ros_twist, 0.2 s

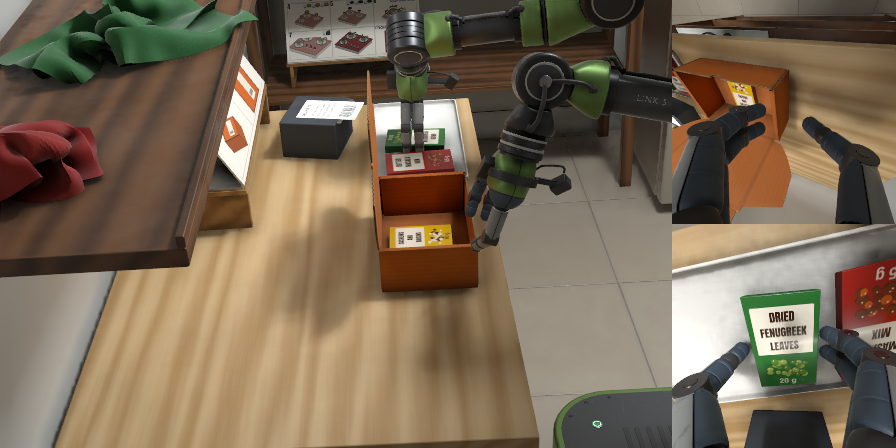R 480 -338 20, 0 0 -100, 9 100 0, 78, tips 0 -48 145, 12 47 146, -12 47 146. L 408 179 135, 32 -34 -88, 12 94 -32, 40, tips 0 29 146, 12 -28 147, -12 -28 147. Base. Camera 525 1422 912, 6 -85 -52, -100 -2 -8

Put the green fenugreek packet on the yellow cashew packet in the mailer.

right_twist: {linear: {x: 0.000, y: 0.000, z: 0.000}, angular: {x: 0.00, y: 0.00, z: 0.00}}
right_gripper: {position: 0.072}
right_thumb: {thumb_x: 0.000, thumb_y: 0.026, thumb_z: -0.004}
right_index: {index_x: 0.000, index_y: -0.021, index_z: -0.001}
right_middle: {middle_x: 0.000, middle_y: -0.018, middle_z: -0.001}
left_twist: {linear: {x: 0.000, y: 0.000, z: 0.000}, angular: {x: 0.00, y: 0.00, z: 0.00}}
left_gripper: {position: 0.040}
left_thumb: {thumb_x: 0.000, thumb_y: 0.000, thumb_z: 0.000}
left_index: {index_x: 0.000, index_y: 0.000, index_z: 0.000}
left_middle: {middle_x: 0.000, middle_y: 0.000, middle_z: 0.000}
cmd_vel: {linear: {x: 0.000, y: 0.000}, angular: {z: 0.00}}
